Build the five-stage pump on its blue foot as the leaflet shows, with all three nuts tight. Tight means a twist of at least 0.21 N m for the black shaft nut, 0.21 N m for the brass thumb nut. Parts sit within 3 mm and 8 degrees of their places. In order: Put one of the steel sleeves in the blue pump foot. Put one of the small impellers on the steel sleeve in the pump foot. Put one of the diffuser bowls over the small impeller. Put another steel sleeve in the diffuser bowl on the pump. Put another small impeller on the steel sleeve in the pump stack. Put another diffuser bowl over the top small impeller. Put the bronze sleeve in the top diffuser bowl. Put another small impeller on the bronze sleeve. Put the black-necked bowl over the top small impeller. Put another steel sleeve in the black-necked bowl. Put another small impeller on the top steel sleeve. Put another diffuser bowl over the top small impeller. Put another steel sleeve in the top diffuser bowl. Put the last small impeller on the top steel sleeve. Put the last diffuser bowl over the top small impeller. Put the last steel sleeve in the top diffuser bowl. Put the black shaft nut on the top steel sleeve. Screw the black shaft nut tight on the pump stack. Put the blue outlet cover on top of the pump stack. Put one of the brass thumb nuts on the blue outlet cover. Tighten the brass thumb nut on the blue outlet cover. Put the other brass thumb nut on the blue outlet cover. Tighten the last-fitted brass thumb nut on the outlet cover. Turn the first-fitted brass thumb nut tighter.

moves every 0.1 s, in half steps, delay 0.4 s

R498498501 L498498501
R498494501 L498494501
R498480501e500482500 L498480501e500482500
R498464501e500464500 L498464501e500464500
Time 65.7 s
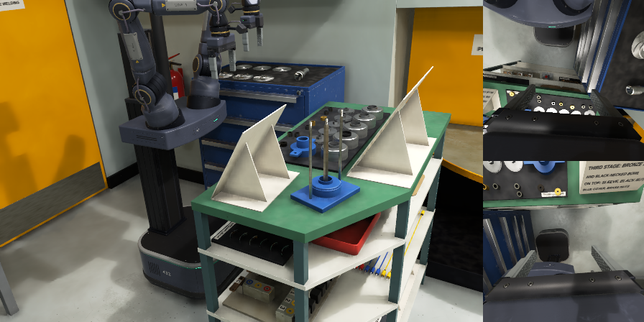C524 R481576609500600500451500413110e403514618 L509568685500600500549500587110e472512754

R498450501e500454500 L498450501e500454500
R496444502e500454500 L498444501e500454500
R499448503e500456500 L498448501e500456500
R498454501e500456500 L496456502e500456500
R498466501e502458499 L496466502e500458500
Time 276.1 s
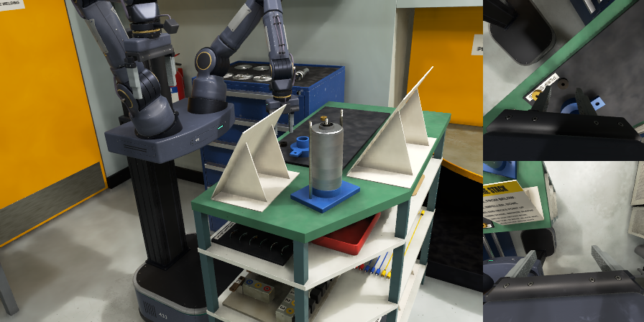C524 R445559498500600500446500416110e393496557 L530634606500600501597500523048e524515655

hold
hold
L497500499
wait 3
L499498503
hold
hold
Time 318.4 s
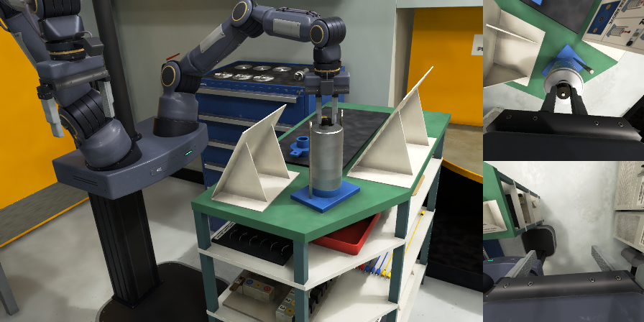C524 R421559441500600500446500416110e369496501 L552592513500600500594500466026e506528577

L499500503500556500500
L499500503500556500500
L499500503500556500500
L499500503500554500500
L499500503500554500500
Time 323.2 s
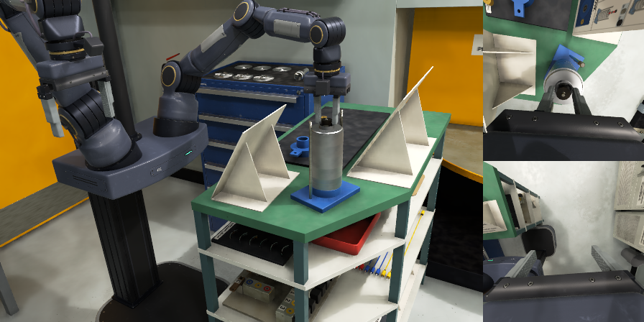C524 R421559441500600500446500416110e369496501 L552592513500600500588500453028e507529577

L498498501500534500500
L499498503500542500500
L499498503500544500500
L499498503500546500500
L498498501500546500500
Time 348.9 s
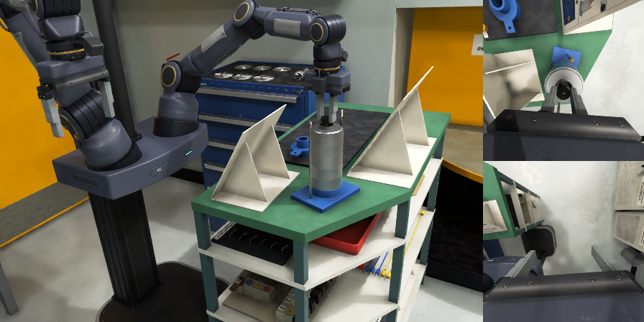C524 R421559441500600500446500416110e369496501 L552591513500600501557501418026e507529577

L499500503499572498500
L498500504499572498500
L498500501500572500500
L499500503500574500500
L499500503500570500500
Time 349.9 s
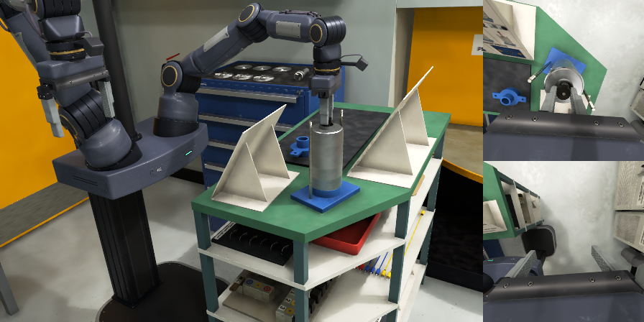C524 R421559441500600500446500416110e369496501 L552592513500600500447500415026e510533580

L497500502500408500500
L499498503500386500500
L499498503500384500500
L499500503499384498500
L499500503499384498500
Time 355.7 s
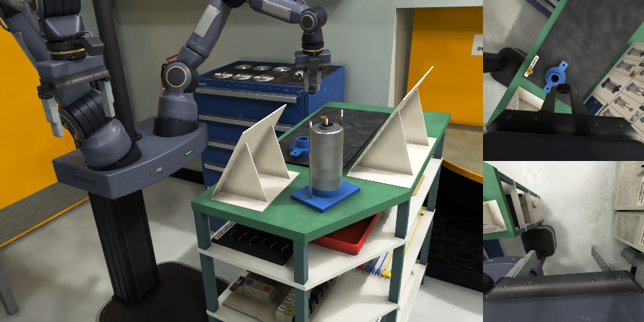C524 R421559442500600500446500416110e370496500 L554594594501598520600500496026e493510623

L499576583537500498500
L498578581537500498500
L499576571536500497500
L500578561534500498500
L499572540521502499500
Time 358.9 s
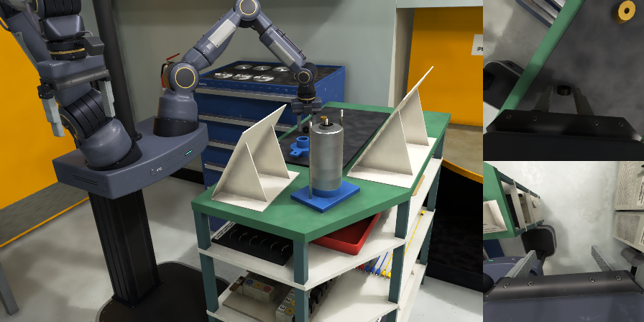C524 R421559442500600500446500416110e370496500 L556642633500600506600500496042e502529646

L497498502461500501500
L497498502461500501500
L498500501461500501500
L497502499459500502500
L497502499461500501500
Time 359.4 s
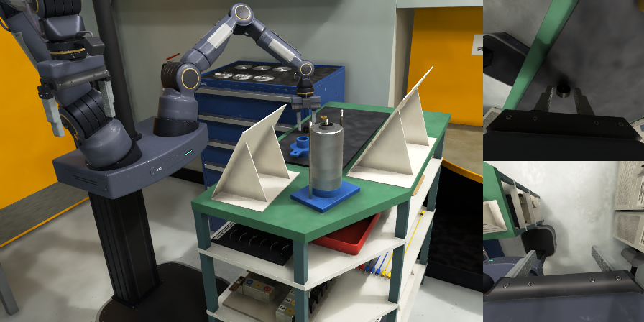C524 R421559442500600500446500416110e370496500 L555642634498595468600500496042e495538661

L497502499461498501500
L497502499465498500500
L497502499474500500500
L498500501484500501500
hold
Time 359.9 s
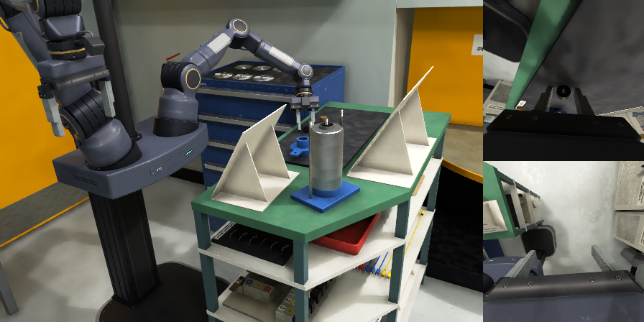C524 R421559442500600500446500416110e370496500 L555643634498580440600500497042e491553672

hold
hold
hold
hold
L496498498
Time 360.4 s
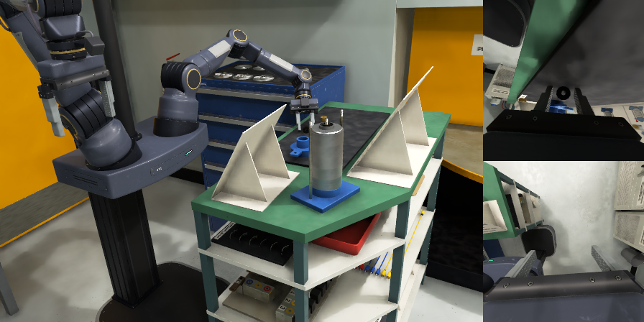C524 R421559442500600500446500416110e370496500 L555643634498571429600501497042e490560675

hold
hold
L499498498
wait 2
L499496503499502498500
L499496506499502498460
L498496504500502500460
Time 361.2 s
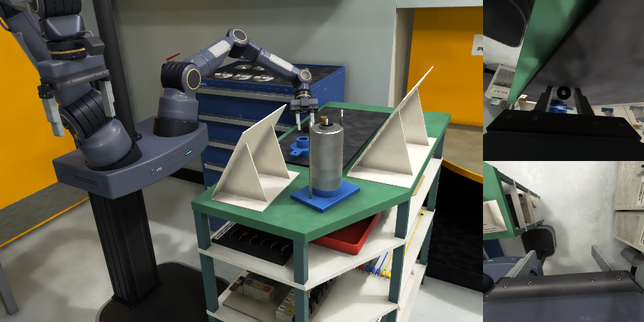C524 R421559442500600500446500416110e370496500 L555643634498571430600501497042e490560675

L498498501500500500460
L499498498500500500463
hold
hold
hold
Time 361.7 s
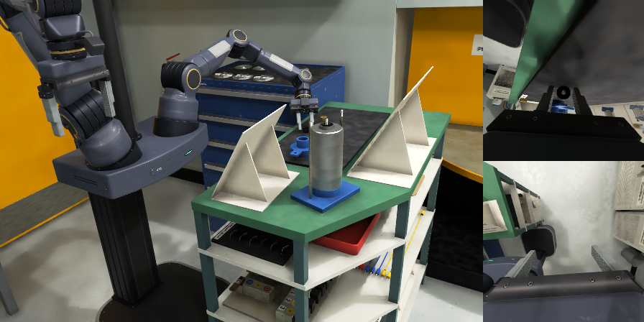C524 R421559442500600500446500416110e370496500 L556643634497571429600500496027e491560674

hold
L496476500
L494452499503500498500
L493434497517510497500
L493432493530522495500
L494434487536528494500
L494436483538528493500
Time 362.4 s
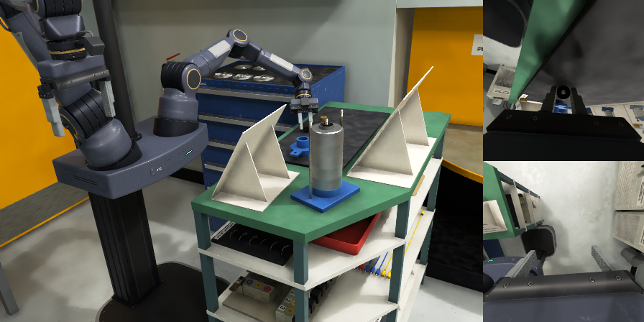C524 R421559442500600500446500416110e370496500 L555640634497571429600500496026e489556674

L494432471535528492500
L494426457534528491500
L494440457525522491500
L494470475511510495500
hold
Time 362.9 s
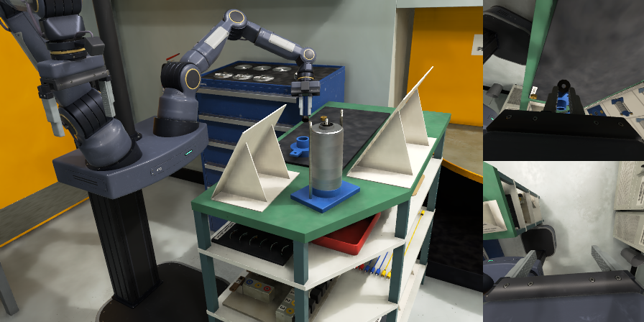C524 R421559442500600500446500416110e370496500 L554622630489589456596499474000e490535663

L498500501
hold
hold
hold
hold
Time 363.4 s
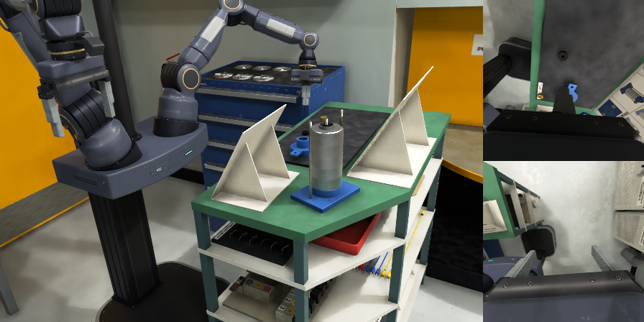C524 R421559442500600500446500416110e370496500 L554614625489594468593498464000e490527657

hold
L499514506511484498540
L499534510521466499540
L498554513528452499540
L501564516532446499540
L499562517535446500540
L498552515532450499540
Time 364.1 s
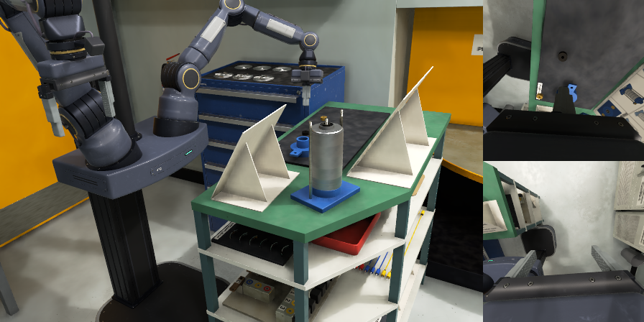C524 R421559442500600500446500416110e370496500 L554617625492595471596500471000e490526656

L497534511522464498540
L497520507513478499540
L498508504506490499532
hold
L498498501500500500500
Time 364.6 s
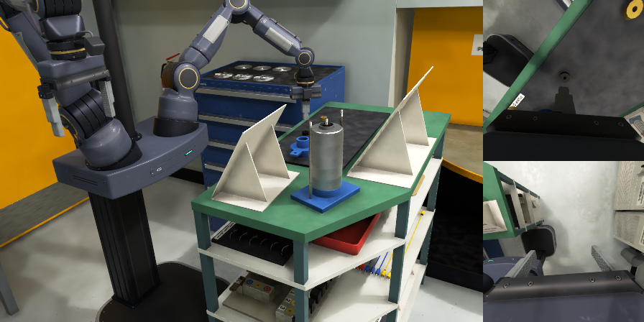C524 R421559442500600500446500416110e370496500 L554632629500600496599501516009e496524648

hold
hold
hold
hold
hold
hold
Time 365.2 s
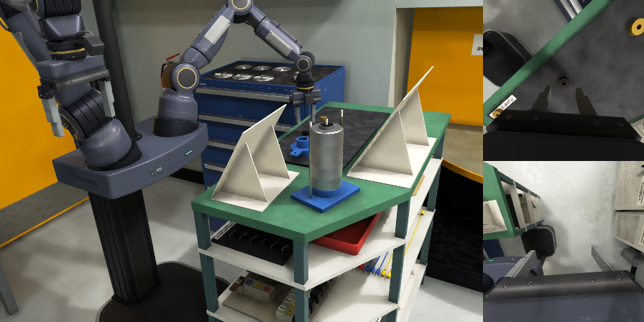C524 R421559442500600500446500416110e370496500 L554633630500600500597500522048e497524646

L498522501
L498546501
L498554501
L500548500
L498528501500500500500
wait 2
L497498499500500500460
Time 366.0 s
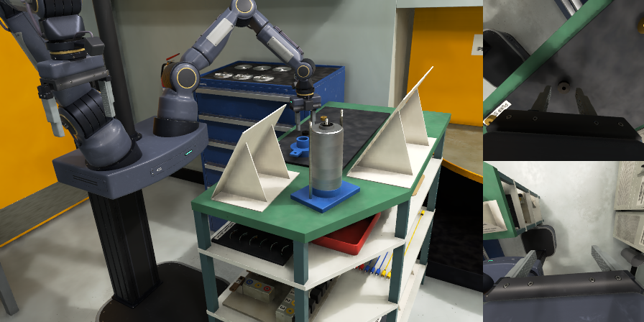C524 R421559442500600500446500416110e370496500 L554642630500600500597500522048e501530647

L497498499500500500460
L497498499500500500460
hold
L498498501500500500460
hold
hold
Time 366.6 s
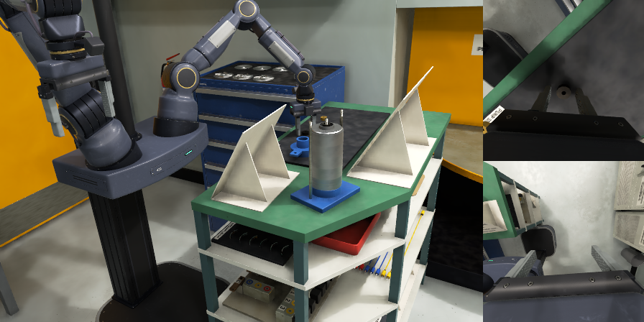C524 R421559442500600500446500416110e370496500 L554645630500600500597500522041e502531647

hold
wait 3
L499474498
L498446497
L498422485500492500500e470460493
L497416472500482500500
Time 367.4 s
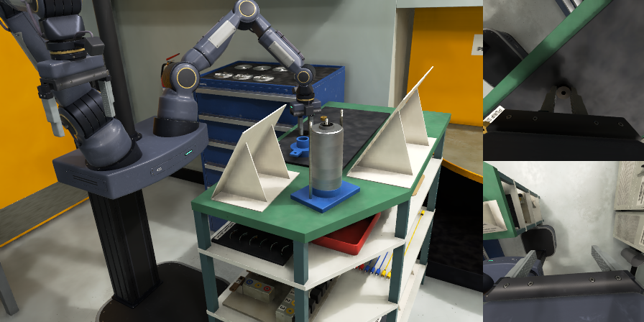C524 R421559442500600500446500416110e370496500 L554645630499600500597501522026e502531647

L498424452500464500500
L498434436500446500500
L496446425500436500500
L497450419500434500500
L495452416500434500500
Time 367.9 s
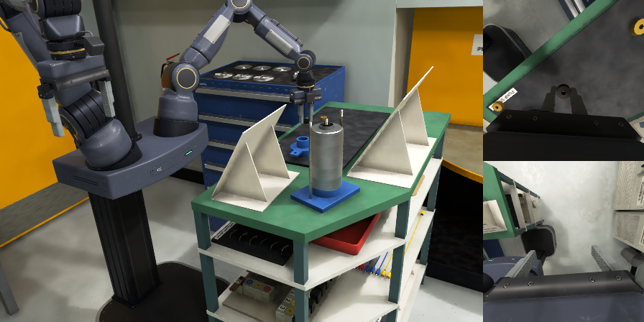C524 R421559442500600500446500416110e370496500 L554628624500600500594500535026e495521643

L497450415500432500500
L498450417500432500500
L497452419500434500500
L496452418499434498500
L496450418499434498500e503492467
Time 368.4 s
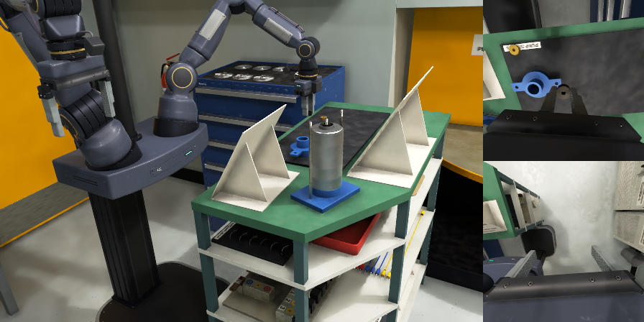C524 R421559442500600500446500416110e370496500 L554615603500600500558500581026e494514632

L497452419500436500500
L497452419498436501500
L498450417500434500500
L496452418500434500500
L495452416500432500500
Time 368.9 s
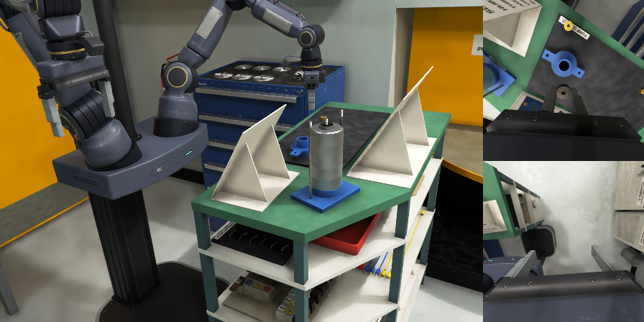C524 R421559442500600500446500416110e369496500 L553602582500600501504499600026e495511623

L497452419499434498500
L496454418499434498500
L497458419500436500500
L497464415500434500500
L498472414500434500500
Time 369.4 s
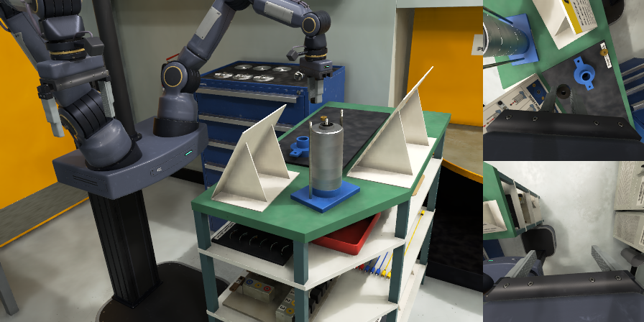C524 R421559441500600500446500416110e369496501 L553590560500600500446499584026e496510610

L497482412499436498500
L496488411499436498500
L496496411499434498500
L497504412500436500500e512540424
L497508422500444500500
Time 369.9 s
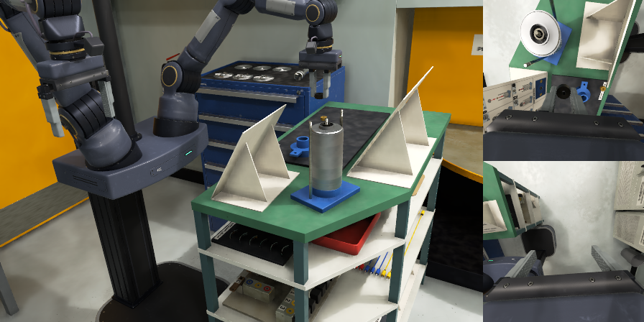C524 R421559441500600500446500416110e369496501 L552582535499600500407499536026e498513593

L497508438500454500500
L498502459499470498500
L497500476499482498500
L497500492
hold
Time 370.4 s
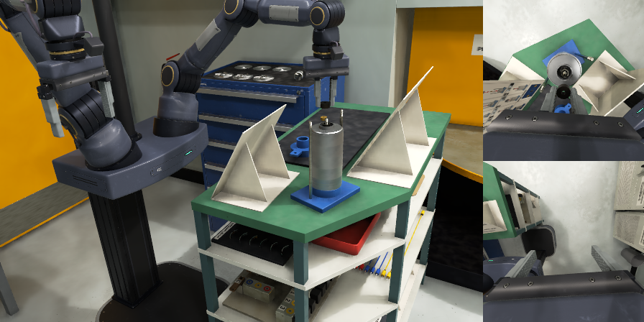C524 R421559441500600500446500416110e369496501 L552583516499600501401499490026e500522575

hold
L499498503
L499498503500498500500
hold
hold
hold
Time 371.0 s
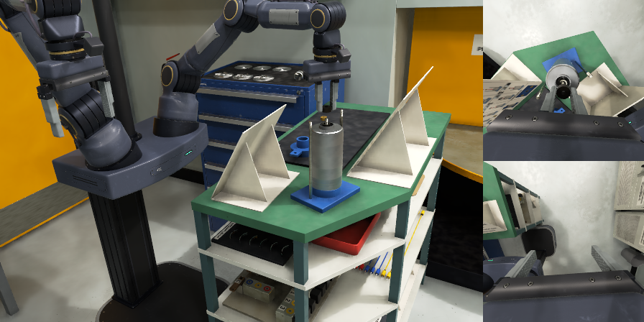C524 R421559441500600500446500416110e369496501 L552583513500600500402500482026e500524572

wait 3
L500498504
hold
L499498506
hold
hold
L499498503
hold
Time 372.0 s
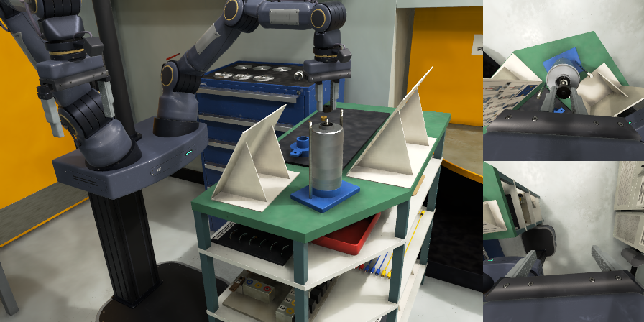C524 R421559441500600500446500416110e369496501 L552583513500600500402500481026e500524572

hold
L499512503
L499524503
L499528503
L499524503497500499500
L499520503
L499518503500508500500
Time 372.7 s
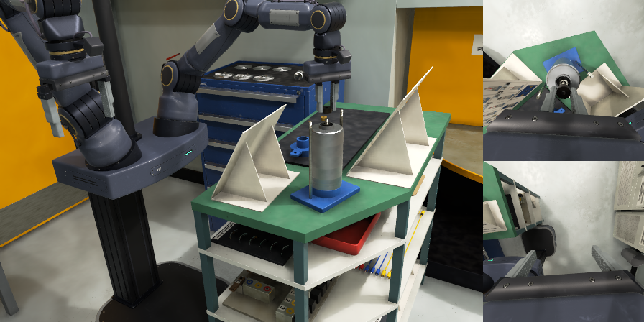C524 R421559441500600500446500416110e369496501 L552586513500600500402500481026e500524572

L499512503500548500500
L499504503500592500500
L499500503500616500500
L499500503500618500500
L499500503500620500500e516514511
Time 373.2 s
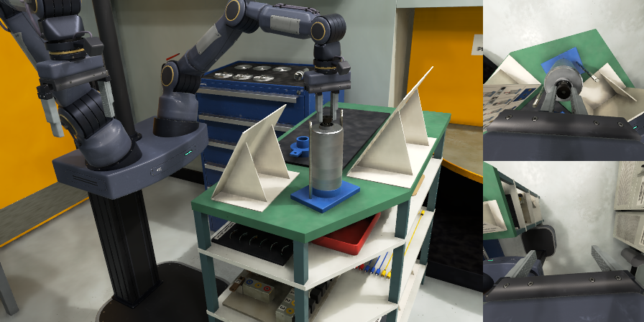C524 R421559441500600500446500416110e369496501 L552591513500600500400500494026e501525573

L499500503500622500500
L499500503500618500500
L498500504500622500500
L498500504500622500500
L498500504500622500500
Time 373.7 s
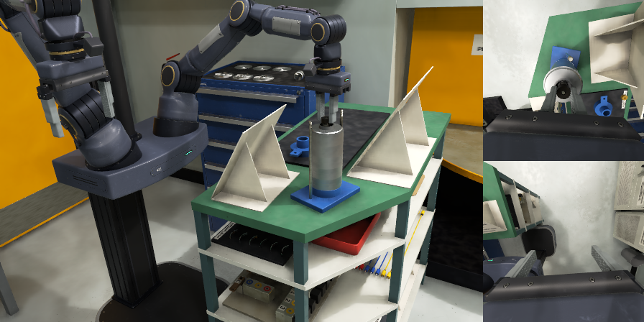C524 R421559441500600500446500416110e369496501 L552591513500600500446500584026e505527575

L498500504500620500500
L498500504500622500500e516516507
L499500506500622500500
L499500506500620500500
L499500506502620499500
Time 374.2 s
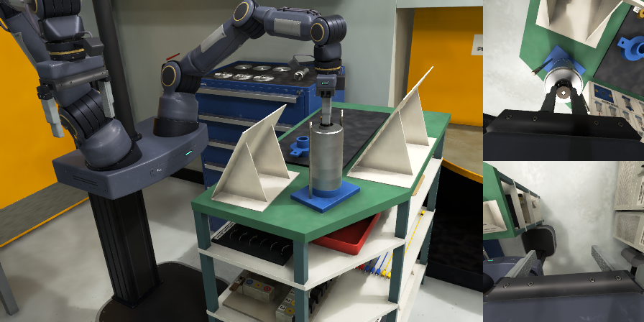C524 R421559441500600500446500416110e369496501 L552591513500600500548500588026e507529577

L499500506502620499500
L499500506500620500500
L499500506500622500500e513516506
L500500504502620499500
L500500504500620500500
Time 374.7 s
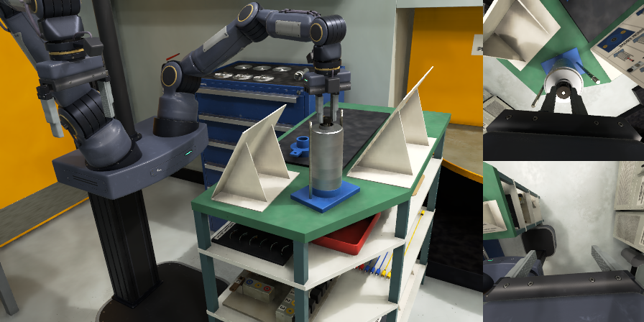C524 R421559441500600500446500416110e369496501 L552591513500600500599500488026e510532579

L500500504500622500500
L500500504500620500500
L500500504499622498500e512516509
L500500504499620498500
L500500504500620500500
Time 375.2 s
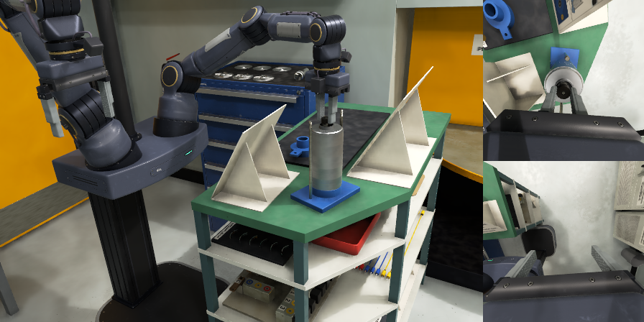C524 R421559441500600500446500416110e369496501 L552591513500600500546500411026e512535581

L500500504500612500500
L500500504500572500500
L500500504500528500500
hold
hold
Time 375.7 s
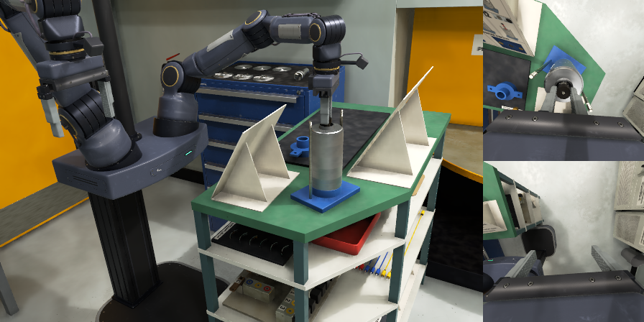C524 R421559441500600500446500416110e369496501 L552591513500600500445500417026e514538582

L499500503500496500510
L499500503500486500509
L501500502500446500500
L501500502500408500500
L498498501500386500500e494496499
L497498502499384498500
